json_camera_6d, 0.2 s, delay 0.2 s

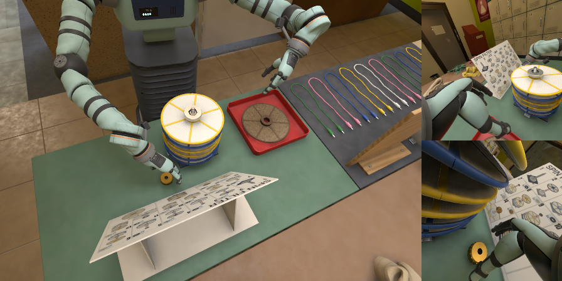R -145 107 778, -9 53 84, 91 39 -15, 81, tips 12 -9 104, 18 87 105, 3 88 105. L 168 -178 741, -57 41 71, 7 -84 54, 42, tips 13 -2 104, 13 -77 106, 6 -36 62. Base. Camera 772, 9 -53 -84
{"right": {"position": [-0.145, 0.107, 0.778], "rotation": [0.409, -0.754, 0.514, 0.909, 0.389, -0.152], "gripper": 0.081, "thumb": [0.012, -0.009, 0.104], "index": [0.018, 0.087, 0.105], "middle": [0.003, 0.088, 0.105]}, "left": {"position": [0.168, -0.178, 0.741], "rotation": [-0.817, -0.359, -0.451, 0.072, -0.840, 0.537], "gripper": 0.042, "thumb": [0.013, -0.002, 0.104], "index": [0.013, -0.077, 0.106], "middle": [0.006, -0.036, 0.062]}, "base": [0.000, 0.000, 0.000]}

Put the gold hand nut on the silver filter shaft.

{"right": {"position": [-0.149, 0.124, 0.804], "rotation": [0.408, -0.751, 0.518, 0.908, 0.391, -0.149], "gripper": 0.057, "thumb": [0.012, 0.005, 0.104], "index": [0.018, 0.075, 0.106], "middle": [0.003, 0.074, 0.105]}, "left": {"position": [0.168, -0.178, 0.741], "rotation": [-0.817, -0.359, -0.451, 0.073, -0.840, 0.537], "gripper": 0.042, "thumb": [0.013, -0.002, 0.104], "index": [0.013, -0.077, 0.106], "middle": [0.006, -0.037, 0.061]}, "base": [0.000, 0.000, 0.000]}
